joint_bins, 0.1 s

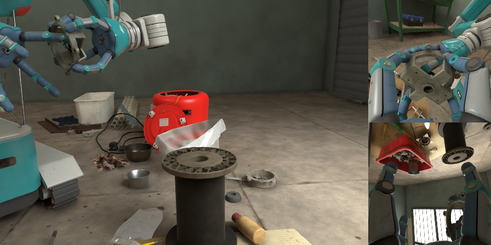R joints 50 16 -68 109 -22 -75 27, 459 48 383, 76 32 -56, 16 75 65, 126, tips 0 -73 123, 72 0 123, 0 83 118, -72 0 123. L joints 31 33 -16 95 -68 67 -121, 450 105 431, -4 -99 -14, -59 -9 80, 78, tips 0 44 122, 46 0 123, 0 -48 123, -45 0 123. Torso joints 40. Camera 989 -177 413, -65 72 -23, 75 66 -3

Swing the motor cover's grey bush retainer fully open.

128 129 128 128 128 129 128 255 128 128 128 128 128 128 128 126 129 128 128 128 128 128 128 128 128 128 128 128 128 128 128 128 128 128 128 128 128 128 128 128 128
